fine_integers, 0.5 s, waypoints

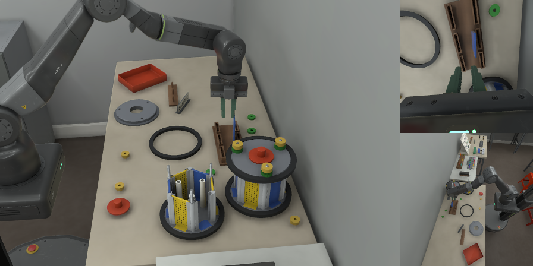R 702 126 155, -1 0 -100, 99 -10 -1, 18. Base. Camera 545 -994 903, 5 81 -59, 100 -7 -2
70232,12589,15485,-23326,-21033,115,1815,0,0,0

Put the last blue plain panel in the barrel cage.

72855,16424,13590,-23353,-20967,30,1815,2,-3,-4
